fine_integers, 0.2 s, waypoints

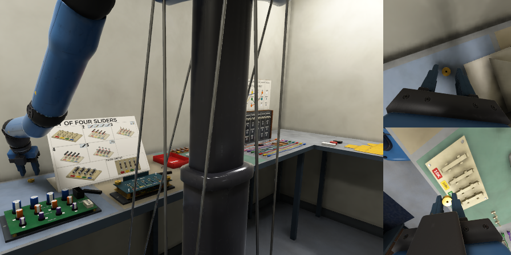R 281 -540 95, 1 0 -100, 94 -35 1, 23. L 704 259 48, 37 -21 -91, -49 -87 0, 42. Base. Camera -479 417 408, 73 -67 -15, -67 -74 2
28132,-54042,9460,25723,17945,79,2347,70368,25932,4834,28637,-7498,6354,4223,0,0,0

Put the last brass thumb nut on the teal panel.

28138,-54031,9473,25716,17949,74,0,70476,25885,3399,28636,-7501,6354,4223,2,16,0
